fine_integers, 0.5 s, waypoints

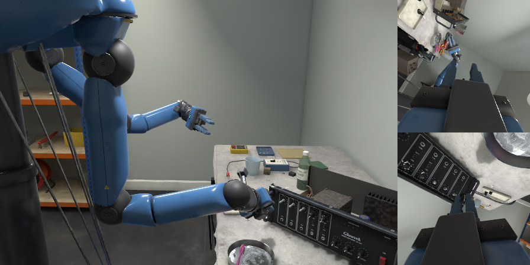R 491 -380 875, 82 14 -55, -50 62 -60, 13. L 606 3 1038, -17 -97 -17, 27 -21 94, 34. Base. Camera -277 -909 1393, 65 71 -28, 74 -67 0
49132,-38006,87515,-10109,19276,-3692,1287,60603,261,103762,17495,1168,-3463,3424,0,0,0

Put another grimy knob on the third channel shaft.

49106,-42185,87715,-3393,19914,-1356,0,60581,252,103754,17496,1167,-3463,3424,-5,8,-1
